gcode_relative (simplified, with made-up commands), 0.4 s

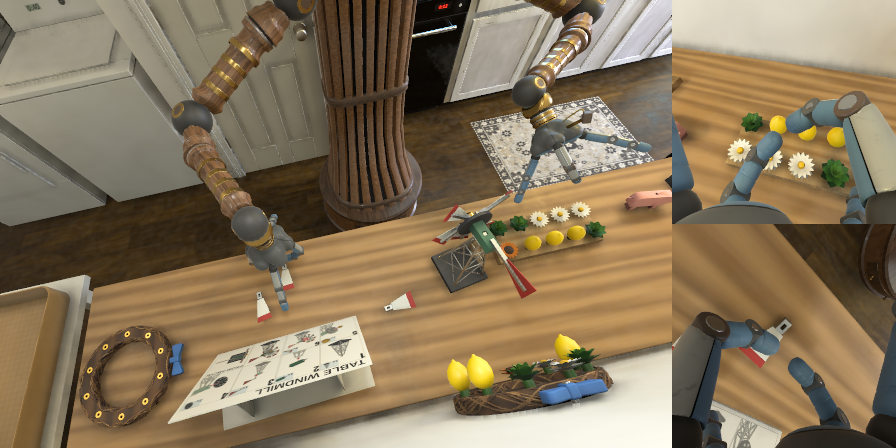R 656 -463 870, -6 0 -100, 2 100 0, 21, tips 0 -20 163, 146 0 158, 0 21 163, -146 0 158. L 686 393 1010, 90 22 -38, 43 -62 65, 13, tips 0 16 163, 146 0 158, 0 -16 163, -146 0 158. Base. Camera 1043 -287 1754, -47 2 -88, 20 97 -9

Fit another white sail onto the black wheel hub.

T1 G91 G1 X-0.4 Y-0.7 Z-6.6 A0.0 B0.0 C0.0 S21.5
T2 G91 G1 X0.0 Y0.0 Z0.0 A0.0 B0.0 C0.0 S13.6
